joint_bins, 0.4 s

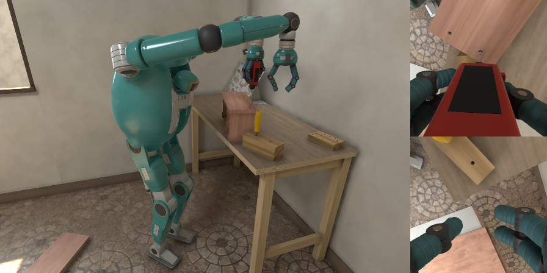R joints 113 14 -76 34 101 -98 22, 563 38 1094, 2 1 -100, 93 37 2, 30, tips 0 -24 146, 12 23 147, -12 23 147. L joints 109 72 -82 111 -67 88 119, 403 191 1087, -2 -3 -100, 54 84 -4, 34, tips 0 25 143, 12 -27 146, -12 -26 146. Torso joints 484. Base. Camera 713 -1000 1325, -39 83 -41, 90 43 1

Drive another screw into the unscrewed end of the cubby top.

128 128 128 127 128 128 128 62 128 128 128 128 128 128 128 128 128 127 128 128 128 127 127 128 40 128 128 128 128 128 128 128 128 128 128 128 128 128
